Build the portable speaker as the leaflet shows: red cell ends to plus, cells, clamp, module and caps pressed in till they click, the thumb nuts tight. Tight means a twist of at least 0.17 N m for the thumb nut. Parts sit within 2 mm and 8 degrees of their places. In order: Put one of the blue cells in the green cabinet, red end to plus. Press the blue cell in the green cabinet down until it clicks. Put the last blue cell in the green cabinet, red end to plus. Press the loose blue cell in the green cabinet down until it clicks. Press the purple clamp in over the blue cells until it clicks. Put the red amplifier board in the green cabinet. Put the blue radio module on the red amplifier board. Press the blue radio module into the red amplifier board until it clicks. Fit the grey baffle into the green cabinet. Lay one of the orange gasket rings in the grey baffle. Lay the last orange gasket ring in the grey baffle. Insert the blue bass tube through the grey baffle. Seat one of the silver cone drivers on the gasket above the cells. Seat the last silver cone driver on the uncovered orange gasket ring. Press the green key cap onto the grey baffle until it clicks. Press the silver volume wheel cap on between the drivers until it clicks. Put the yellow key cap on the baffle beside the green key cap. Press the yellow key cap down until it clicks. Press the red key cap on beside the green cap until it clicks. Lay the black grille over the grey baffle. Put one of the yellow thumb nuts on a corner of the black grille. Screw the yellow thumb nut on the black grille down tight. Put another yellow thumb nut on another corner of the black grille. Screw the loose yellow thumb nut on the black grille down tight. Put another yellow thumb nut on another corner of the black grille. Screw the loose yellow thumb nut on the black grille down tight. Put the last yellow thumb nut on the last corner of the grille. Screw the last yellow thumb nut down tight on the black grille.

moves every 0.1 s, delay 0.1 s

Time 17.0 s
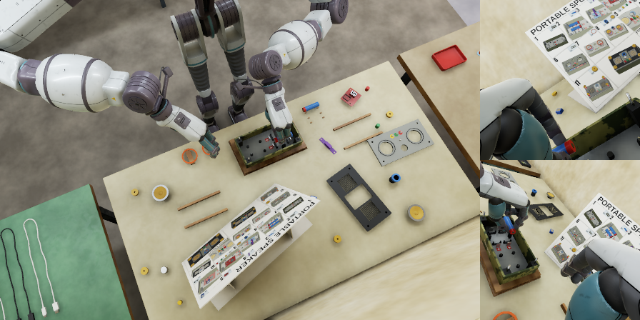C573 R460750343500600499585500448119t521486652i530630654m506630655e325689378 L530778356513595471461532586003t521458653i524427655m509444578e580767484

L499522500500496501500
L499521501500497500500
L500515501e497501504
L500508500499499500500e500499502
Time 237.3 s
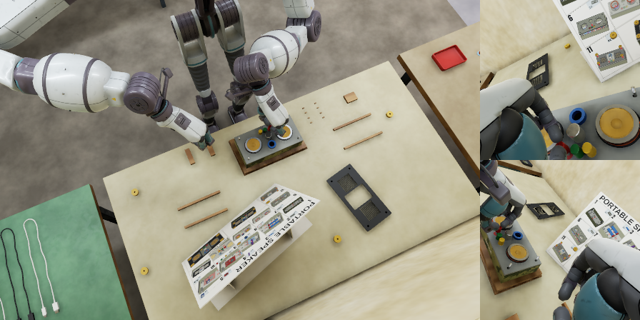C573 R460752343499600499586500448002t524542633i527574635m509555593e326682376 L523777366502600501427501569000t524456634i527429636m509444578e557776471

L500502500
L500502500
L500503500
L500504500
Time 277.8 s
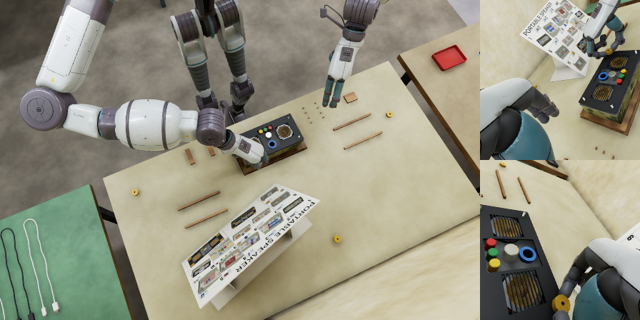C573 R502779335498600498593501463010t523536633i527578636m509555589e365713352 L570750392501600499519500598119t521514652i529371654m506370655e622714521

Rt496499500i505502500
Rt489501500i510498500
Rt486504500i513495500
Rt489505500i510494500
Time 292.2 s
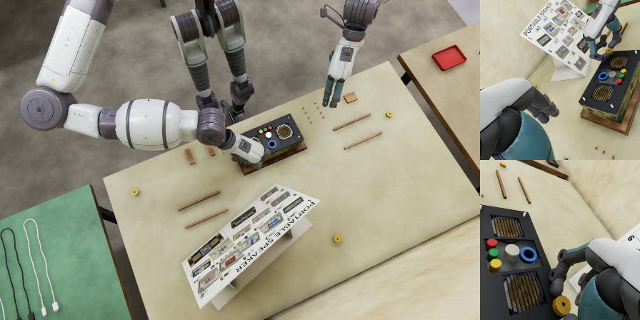C573 R502779335498600498593501463002t509541633i540573635m509555589e365713352 L571750392501600499519501598119t521514652i529371654m506370655e622714521

Ri497498499
Rt505502499i496498499
Rt507501499i495499499
Rt508501499i494499499
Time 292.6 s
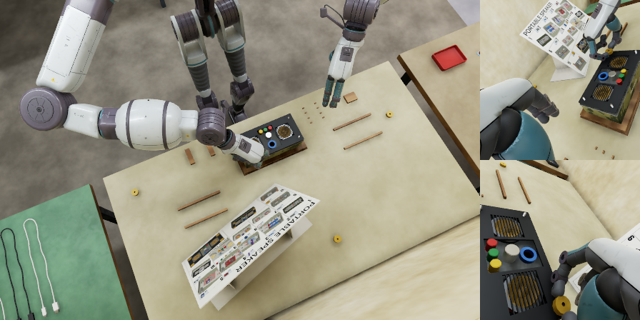C573 R502779335498600498593501463001t512542633i537573635m509555589e365713352 L571750392501600499519501598119t521514652i529371654m506370655e622714521

Rt509501498i494499498
Rt509502498i495498498
Rt508503498i495497498
Rt507504498
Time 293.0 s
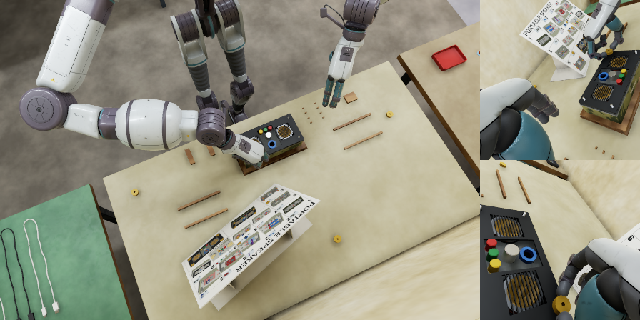C573 R502779335498600498593501463008t520538633i530576636m509555589e365713352 L571750392501600499519500598119t521514652i529371654m506370655e622714521

Rt503499500i498501500
Rt502498500i500504500
Rt501498500i501505500
Rt497499500i504503500
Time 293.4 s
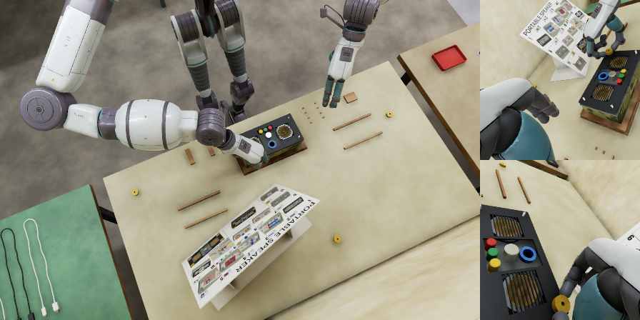C573 R502779335498600498593501463011t524535633i527580636m509555589e365713352 L570750392501600499519500598119t521514652i529371654m506370655e622714521

Rt491500500i509499500
Rt486503500i512495500
Rt487505500i510494500
Rt494505499i505494499
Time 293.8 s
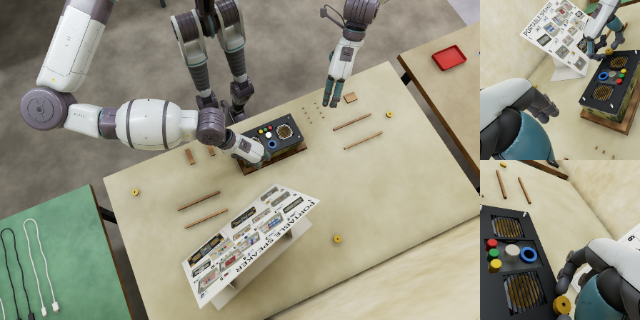C573 R502779335498600498593501463010t512536633i538578636m509555589e365713352 L571750392501600499519501598119t521514652i529371654m506370655e622714521

Rt500506499i499494499
Rt505507499i496493499
Rt505505500i496495499
Rt505503500
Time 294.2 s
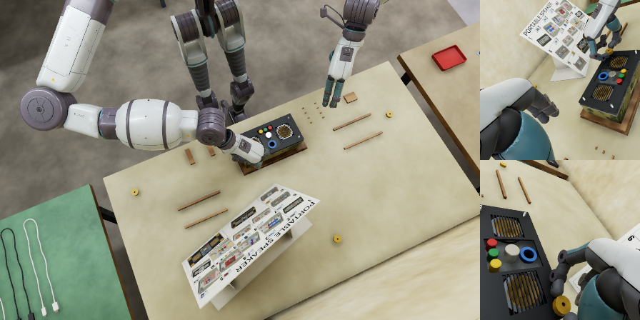C573 R502779335498600498593501463000t510542633i539572636m509555589e365713352 L571750392501600499519501598119t521514652i529371654m506370655e622714521

Rt505502499i496498498
R500501500t506502498
Rt507501498i495499498
Rt508501498i494499498
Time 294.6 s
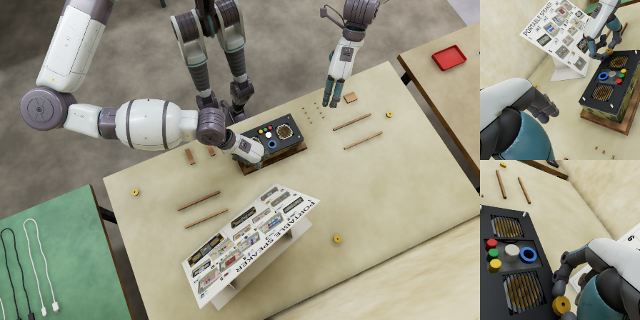C573 R502779335498600498593501463003t513541633i536573636m509555589e365713352 L571750392501600499519500598119t521514652i529371654m506370655e622714521

Rt509502499i494498499
Rt508503499i494498499
Rt507504499
Rt504499500i497501500
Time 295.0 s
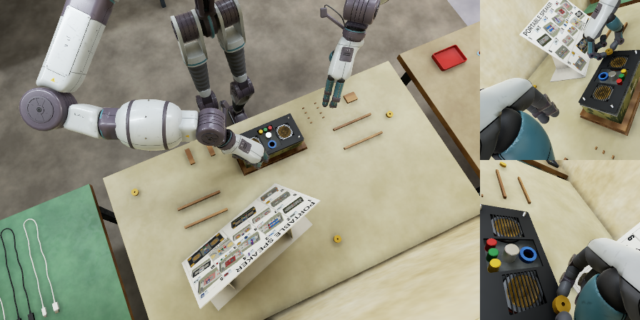C573 R502780335498600498593501463008t521537633i528577636m509555589e365713352 L570750392501600499519500598119t521514652i529371654m506370655e622714521

Rt503498499i499503499
Rt502497499i500505499
Rt499498500i503504500
Rt492500500i507501500
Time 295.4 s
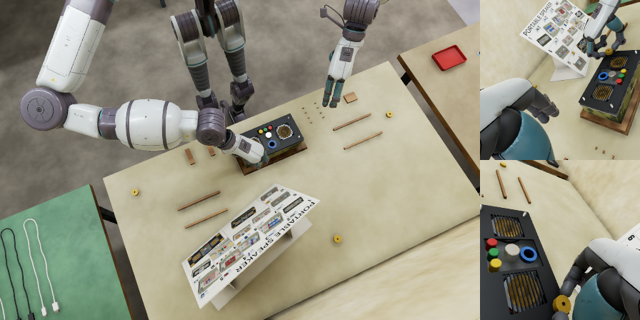C573 R502780335498600498593501463012t524535633i526580635m509555589e365713352 L570750392501600499519500598119t521514652i529371654m506370655e622714521

Rt487502500i511497500
Rt486505500i512494500
Rt492505500i508494500
Rt499506500i502494500
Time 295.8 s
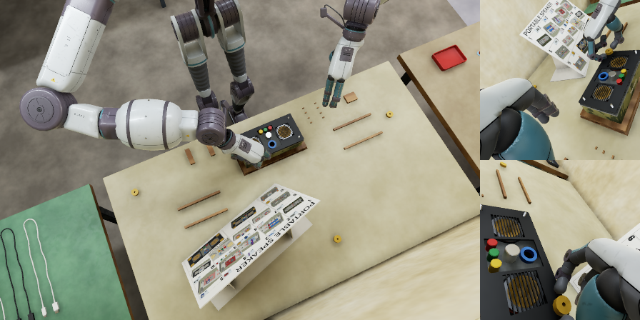C573 R502780335498600498593501463010t511536633i538579635m509555589e365713352 L571750392501600499519501598119t521514652i529371654m506370655e622714521

Rt504507500i497493499
Rt505507499i495493498
Rt504504499i496496498
Rt505503499
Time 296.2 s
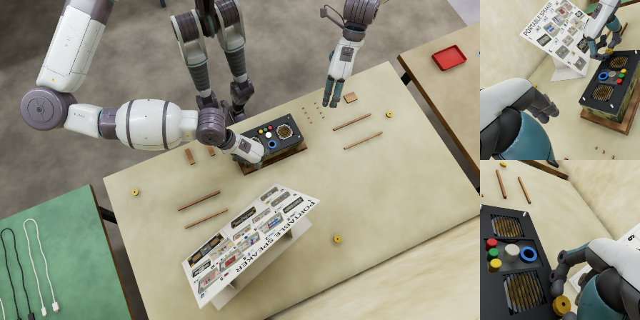C573 R502780335498600498593501463000t511543633i539572635m509555589e365713352 L571750392501600499519501598119t521514652i529371654m506370655e622714521

Rt506502499i496498499
Rt507501499i495499499
Rt508501498i494499498
Rt509502498i494498498
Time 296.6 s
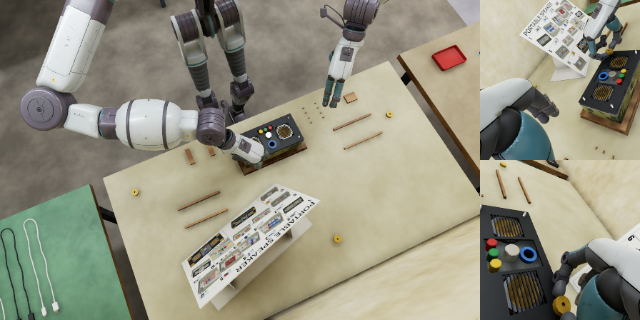C573 R502779335498600498593501463003t513540634i536574636m509555589e365713352 L571750392501600499519501598119t521514652i529371654m506370655e622714521

Rt509503498i495498498
Rt508504498i495497498
Rt506504498
Rt503499500i498502500
